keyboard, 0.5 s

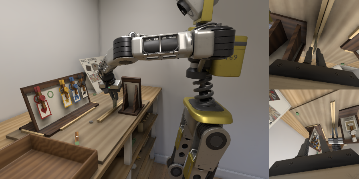R -112 133 1170, -45 79 -43, 85 22 -49, 34. L -108 320 935, 17 88 43, -95 3 32, 14. Base. Camera 406, 1 27 96, 100 -2 0

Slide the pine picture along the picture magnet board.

L> w1 x7
